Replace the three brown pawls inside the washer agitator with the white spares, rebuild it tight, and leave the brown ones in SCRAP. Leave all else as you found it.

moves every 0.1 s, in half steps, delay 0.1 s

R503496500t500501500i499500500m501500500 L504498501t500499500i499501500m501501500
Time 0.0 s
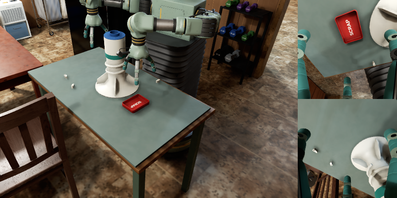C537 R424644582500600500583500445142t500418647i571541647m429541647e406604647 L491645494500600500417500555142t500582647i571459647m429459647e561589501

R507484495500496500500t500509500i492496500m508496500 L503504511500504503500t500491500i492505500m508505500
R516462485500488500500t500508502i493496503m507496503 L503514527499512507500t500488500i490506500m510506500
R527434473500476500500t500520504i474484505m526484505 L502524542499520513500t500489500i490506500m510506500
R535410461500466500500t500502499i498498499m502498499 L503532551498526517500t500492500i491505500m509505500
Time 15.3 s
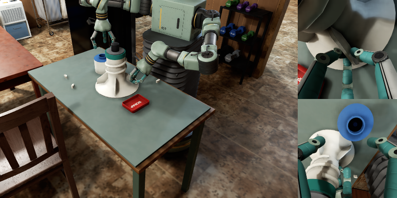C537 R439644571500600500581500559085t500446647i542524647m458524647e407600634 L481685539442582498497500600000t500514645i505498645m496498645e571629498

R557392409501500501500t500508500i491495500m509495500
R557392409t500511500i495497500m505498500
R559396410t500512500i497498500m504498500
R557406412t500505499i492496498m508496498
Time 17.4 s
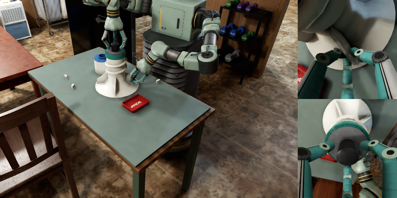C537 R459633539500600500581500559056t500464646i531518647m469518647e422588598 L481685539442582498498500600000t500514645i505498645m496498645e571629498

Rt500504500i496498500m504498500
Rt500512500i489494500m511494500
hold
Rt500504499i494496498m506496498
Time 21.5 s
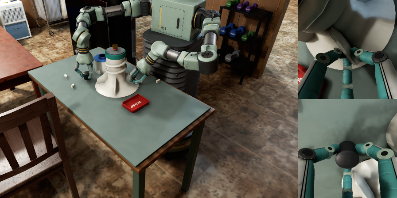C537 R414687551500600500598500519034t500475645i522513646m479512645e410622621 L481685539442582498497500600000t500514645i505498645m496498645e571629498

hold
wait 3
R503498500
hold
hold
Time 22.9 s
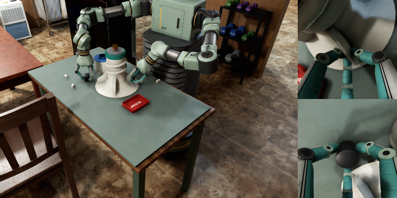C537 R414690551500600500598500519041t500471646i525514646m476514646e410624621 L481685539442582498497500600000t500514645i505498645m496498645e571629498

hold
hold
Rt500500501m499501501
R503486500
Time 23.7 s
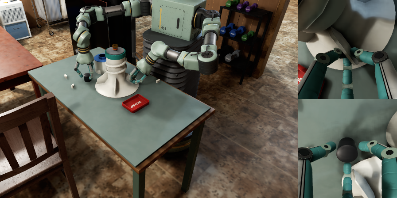C537 R414684551500600500598500518049t500468647i528516646m472516647e410621621 L481685539442582498497500600000t500514645i505498645m496498645e571629498

R536368492500548500500t500501500i500500501m501499500
R552364487500564500500t500507498i492496498m508495497
R564366485500576500500t500501500i498499500m501499500
R568368483500586500500t500507498i492496497m508495497
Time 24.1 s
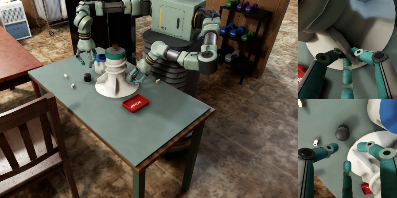C537 R420663549500600499600500490037t500474646i524514646m477513646e409612620 L481685539442582498497500600000t500514645i505498645m496498645e571629498

R573370482500590500500t500498501i502501501m497502501
R573370482500594500500i502501501
R573370482500596500500t500496501
R575372482501596499500m498501501
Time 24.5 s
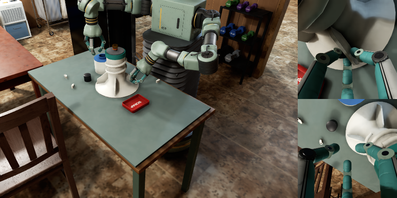C537 R431642546499600499582500443038t500473646i523513646m477513646e412601613 L481685539442582498497500600000t500514645i505498645m496498645e571629498

R578376481501594499500e541422448
R588388479500588500500e546424445
R596406476500582500500e551428446
R599444476500570500500
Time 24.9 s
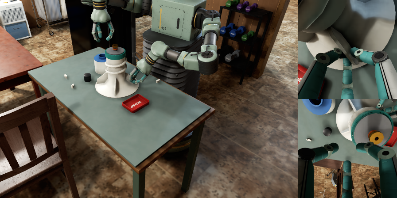C537 R444622543499600500542500409040t500472647i524514646m476514647e418589605 L481685539442582498497500600000t500514645i505498645m496498645e571629498

R589490478500560500500
R568530483500544500500
R541554491500530500500
R518548498499518499500
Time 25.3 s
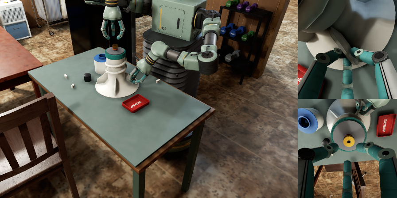C537 R459622539499600500509501400040t500472647i524514646m476514647e425588595 L481685539442581498498500600000t500514645i505498645m496498645e571629498

R507530501
hold
hold
hold
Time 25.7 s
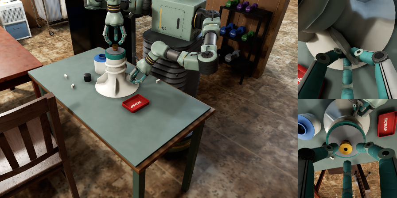C537 R459626539500600500505500400040t500472647i524514646m476514647e424592594 L481685539442581498497500600000t500514645i505498645m496498645e571629498

hold
hold
R500498503
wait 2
R496512504
R495526506
R495536506
R497536506501500499500
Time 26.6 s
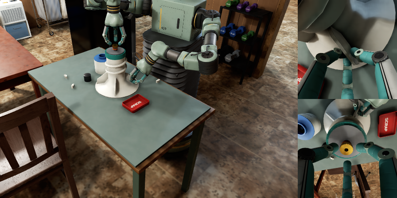C537 R459627539500600500505500400040t500472647i524514646m476514647e423593595 L481685539442581498498500600000t500514645i505498645m496498645e571629498

R500524503
hold
hold
Rt500504500i497498500m504498500
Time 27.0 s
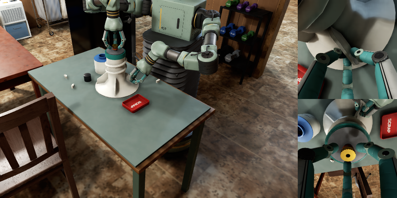C537 R458632540500600500505500400040t500472647i524514646m476514647e422597595 L481685539442581498498500600000t500514645i505498645m496498645e571629498

Rt500510500i492495500
Rt500505500i496498500m505497500
R501498501t500505500i496498500m505497500
Rt500503500i496498500m505497500
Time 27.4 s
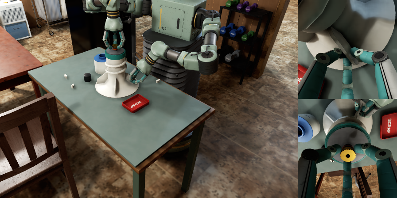C537 R458633540500600500505500400029t500479647i519511647m479512647e422597595 L481685539442581498498500600000t500514645i505498645m496498645e571629498

Rt500504499i495497498m505497498
Rt500511495i486492493m513493493
Rt500517491i479488487m519489487
R501498501500492500500m519489488
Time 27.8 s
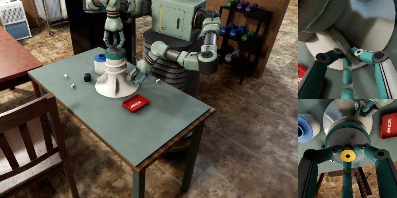C537 R458633540500600501505500400023t500481646i517510646m483510646e422597595 L481685539442581498498500600000t500514645i505498645m496498645e571629498

R501496501500454500500
R501496501500410500500t500515493m517491490
R501496501500374500500
R501496501500360500500i482487489m519493490
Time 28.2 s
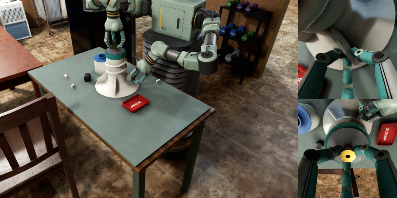C537 R458633540500600501534501406021t500482646i516511646m483508645e422596595 L481685539442581498498500600000t500514645i505498645m496498645e571629498

R501496501500356500500
R501496501500354500500
R501496501499354499500
R503496503499352499500
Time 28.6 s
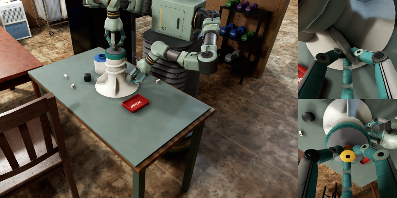C537 R458633540500600501592501460022t500482646i516510646m483508645e422590597 L481685539442581498498500600000t500514645i505498645m496498645e571629498

R502496504500354500500
R502496504500354500500
R502496504500354500500t500517492i479485487m522492488e504482504
R502496504500354500500t500519490i477483484m525490485
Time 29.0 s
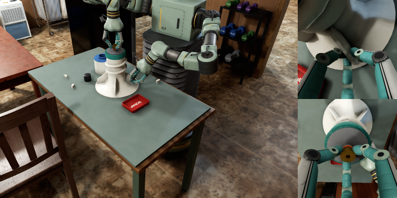C537 R458633540500600500591500540022t500482646i516510646m483508645e423585599 L481685539442581498498500600000t500514645i505498645m496498645e571629498

R502496504500352500500t500521488i475482482m527489483
R502496504500352500500
R500496503501352499500
R500496503501354499500m527490483
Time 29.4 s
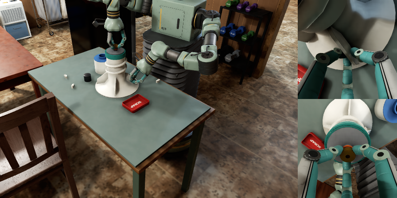C537 R458633539500600500531500595021t500482646i516510646m483508645e423582600 L481685539442581499498500600000t500514645i505498645m496498645e571629498

R499496504500354500500
R499496504500354500500
R499496504500354500500
R499496504500354500500
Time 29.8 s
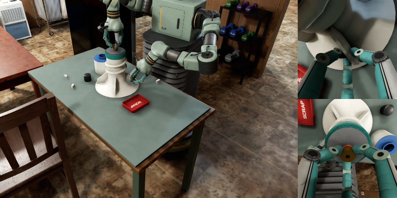C537 R459633540500600500451500587021t500482645i516510646m483508645e424579601 L481685539442581498498500600000t500514645i505498645m496498645e571629498

R497496503500354500500
R497496503500354500500
R499496501500354500500
R499496501500354500500i475482482m527491484
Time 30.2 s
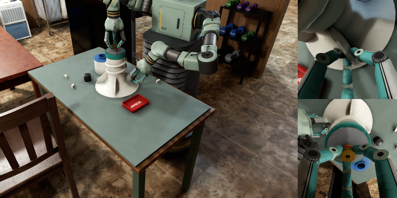C537 R459633540500600500403500523021t500482645i516510646m484508645e425576602 L481685539442581498498500600000t500514645i505498645m496498645e571629498

R499494501500354500500
R499496501500352500500
R499496501500352500500
R500496500500360500500t500516492i480486487m520492489
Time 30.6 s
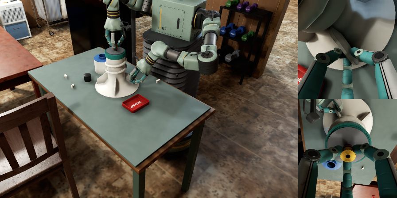C537 R458633540500600500417500444021t500482645i517509646m484509645e426574602 L481685539442581498498500600000t500514645i505498645m496498645e571629498

R500496500500400500500t500506498i492495497m507497497
R500496500500454500500t500499500i500501500m499500500
R500496500500526500500t500498500i501501500m498501500
R501496501500582500500t500497500i503501500m498502500
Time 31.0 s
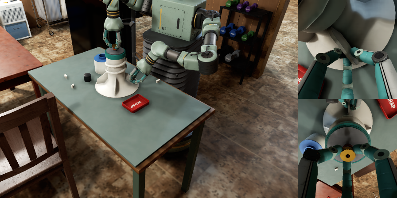C537 R458632540500600500455500411024t500480646i518510646m483509646e427572603 L481685539442581498498500600000t500514645i505498645m496498645e571629498

R501498501500620500500t500497499i503502499m497502499
R501498501500636500500m498502500e494518492
R501498501501640501500t500498500i502501500m498501500
R501498501501640501500t500498501i502501501m498502501
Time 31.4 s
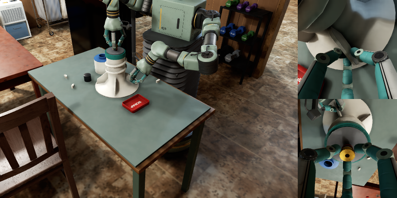C537 R458632540500600500411500455031t500477645i521512646m480511645e426574602 L481685539442581498498500600000t500514645i505498645m496498645e571629498

R501498501499640501500t500498501m498502501
R503498503499640501500t500498500m498502501
R503498503499640501500i500501500m498501501
R503498503500640500500t500499500i500501500
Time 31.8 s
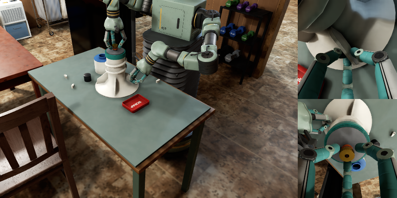C537 R458632540500600500405500532035t500474646i523512647m478513646e425576602 L481685539442581498498500600000t500514645i505498645m496498645e571629498

R501498501500640500500
R501498501500640500500
R501498501500640500500
R501498501500640500500
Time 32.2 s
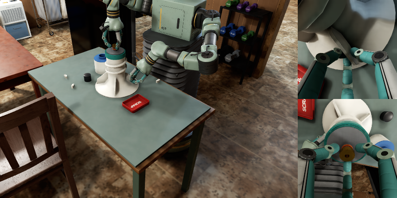C537 R458632540500600500456500590036t500474646i522513647m477513647e424578601 L481685539442581498498500600000t500514645i505498645m496498645e571629498

R501498501500640500500
R501498501500640500500e495526490
R501498501501640501500
R501498501501640501500
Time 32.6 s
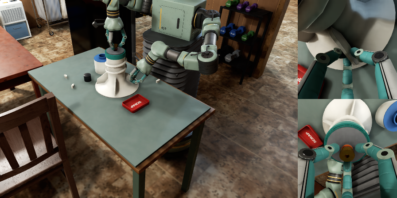C537 R458632540500600500533500594036t500474646i522513647m477513647e424581600 L481685539442581498498500600000t500514645i505498645m496498645e571629498

R501498501501640501500
R501498501499640501500
R501498501499640501500
R501498501499640501500
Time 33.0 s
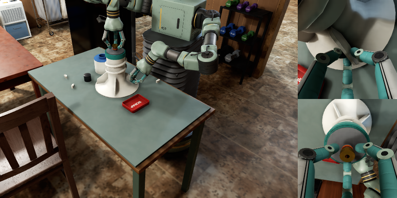C537 R458632540500600500590500543036t500474646i522513647m477513647e423584599 L481685539442581498498500600000t500514645i505498645m496498645e571629498

R501498501500642500500
R501498501500640500500
R501498501500640500500e499534486
R501498501500640500500
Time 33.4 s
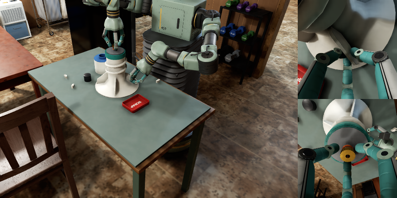C537 R458632540500600500590500456036t500474646i522513647m477513647e422589598 L481685539442581498498500600000t500514645i505498645m496498645e571629498

R501498501500640500500
R501498501500640500500t500504500i497498500m504498500
R501498501500640500500i496497500
R501498501500634500500t500504500m505497500
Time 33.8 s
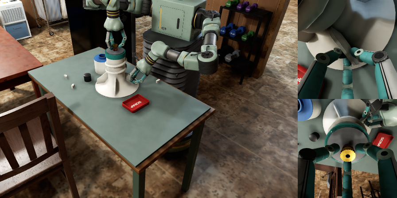C537 R458632540500600500541500409033t500476646i521513647m479512647e422593596 L481685539442581498498500600000t500514645i505498645m496498645e571629498

R501498501500598500500t500504500i496497500m505497500
R501498501500556500500t500504500i496498500
R501498501t500502499i495498498m504498498
Rt500508496i487493493m512493493
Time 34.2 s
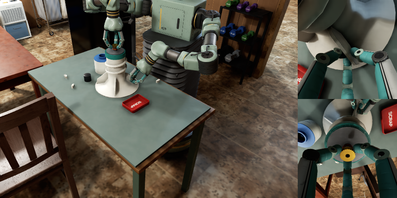C537 R458632540500600500489500401025t500480647i519510647m483510647e422597595 L481685539442581498498500600000t500514645i505498645m496498645e571629498

Rt500514493i480489488m519488488
Rt500514493i479489488m519488488
hold
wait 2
R501496501500456500500i481489489
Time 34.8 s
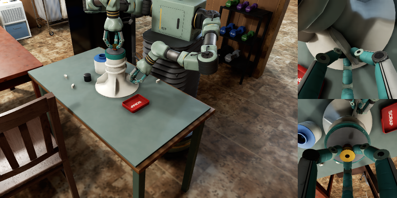C537 R458632540500600500488500401022t500481645i517509646m485510646e422597595 L481685539442581498498500600000t500514645i505498645m496498645e571629498

R501496501500412500500
R500496503500374500500
R500496503500362500500
R500496503500360500500
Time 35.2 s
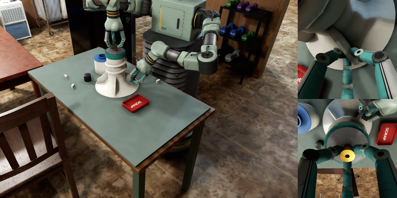C537 R458632540500600500544500410022t500481645i517510646m484509646e422593596 L481685539442581498498500600000t500514645i505498645m496498645e571629498

R500496503500360500500t500515493i478487487m520487487
R500496503500360500500t500517491i476486484m523486484
R500496503500360500500t500519490i474484482m526484482e503478505
R500496503500360500500
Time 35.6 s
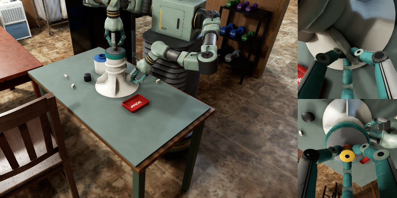C537 R458632540500600501595500469022t500481645i517510646m484509646e423588598 L481685539442581498498500600000t500514645i505498645m496498645e571629498

R500494503500360500500
R500494503500360500500
R500494503500360500500
R499496501500358500500
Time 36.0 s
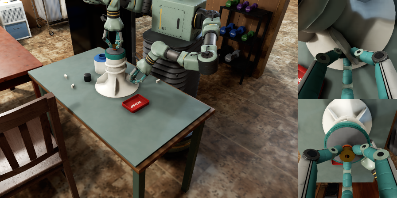C537 R458632540500600501593500536021t500481645i517509646m484509646e423585599 L481685539442581498498500600000t500514645i505498645m496498645e571629498

R499496501500358500500
R500494500500358500500
R500494500500360500500
R500496500500360500500
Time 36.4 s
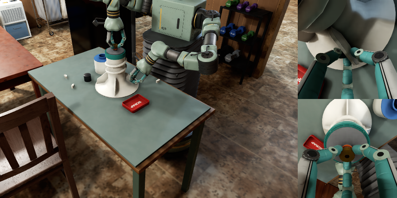C537 R458632540500600500539500592021t500481645i516509646m484509646e424582600 L481685539442581498498500600000t500514645i505498645m496498645e571629498

R501496501500360500500
R501494501500360500500
R501494501500360500500
R501494501501358499500t500514493i482487489m520489488
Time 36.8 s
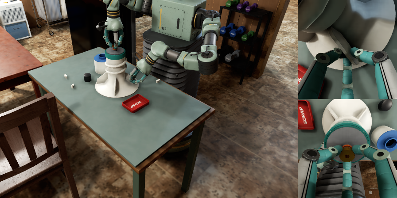C537 R458632540500600500462500592021t500481645i516509646m484509646e424578601 L481685539442581498498500600000t500514645i505498645m496498645e571629498

R501494501501358499500t500513494i483488490m518490490
R501496501500358500500t500516492i481487487m521488487
R501496501500360500500t500515493i482488489m519489489
R501496501500360500500t500514493m518490489
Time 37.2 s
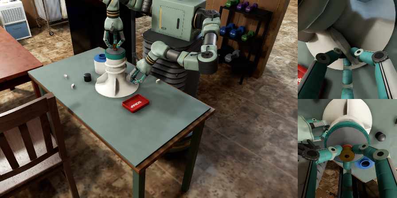C537 R458632540500600500407500537022t500481645i517509646m484509646e425576602 L481685539442581498498500600000t500514645i505498645m496498645e571629498

R501496501500360500500
R501496501500358500500
R503496503500358500500
R501494501500358500500
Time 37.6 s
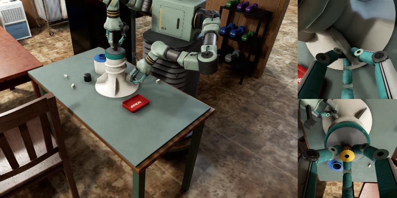C537 R458632540500600500409500460022t500481645i517509646m484509646e426574602 L481685539442581498498500600000t500514645i505498645m496498645e571629498

R501496501501366499500t500511495i487491492m514492492
R501496501501404499500t500504499i495497498m505497498
R503496503500456500500t500499500i501500500m499500500
R503496503500526500500t500498500i501501500m498501500
